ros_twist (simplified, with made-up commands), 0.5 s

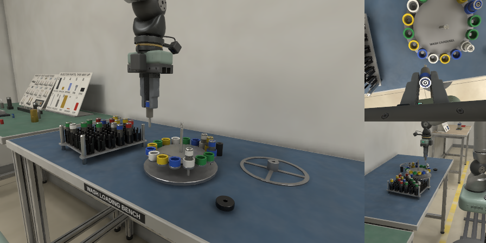R 418 34 187, 0 1 -100, -8 -100 -1, 18. Camera 63 -293 243, 82 53 -21, 55 -84 3

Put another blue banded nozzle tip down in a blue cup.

twist: {linear: {x: -0.012, y: -0.159, z: -0.080}, angular: {x: 0.00, y: 0.01, z: -0.48}}
gripper: {position: 0.000}
